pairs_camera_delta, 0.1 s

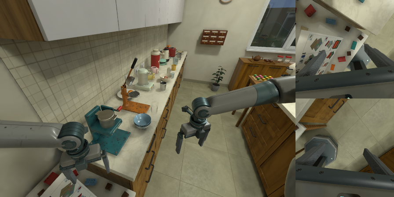R 219 254 634, 0 84 55, 95 -17 26, 128. L -249 337 536, 0 84 55, 95 -17 26, 128. Base. Head -18 33. Camera 870, 0 -84 -55

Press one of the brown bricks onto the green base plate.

R: position x=+0 y=+0 z=-1 rotation rx=+0.1 ry=+0.0 rz=+0.0 | L: position x=+0 y=+0 z=-1 rotation rx=+0.1 ry=+0.0 rz=+0.0 | base forward=+31 left=+0 turn_left=+0.0
